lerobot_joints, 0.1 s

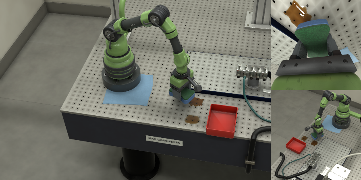R joints 17 53 107 -6 24 5, 299 -90 55, -1 0 -100, -48 -88 0, 52. Camera 560 -1381 1343, -25 68 -69, 96 26 -8
{"j1.pos": 16.8, "j2.pos": 52.6, "j3.pos": 106.7, "j4.pos": -6.1, "j5.pos": 24.3, "j6.pos": 5.4, "grip.pos": 55}

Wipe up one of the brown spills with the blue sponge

{"j1.pos": 14.2, "j2.pos": 56.8, "j3.pos": 101.0, "j4.pos": -6.6, "j5.pos": 25.5, "j6.pos": -3.7, "grip.pos": 52}
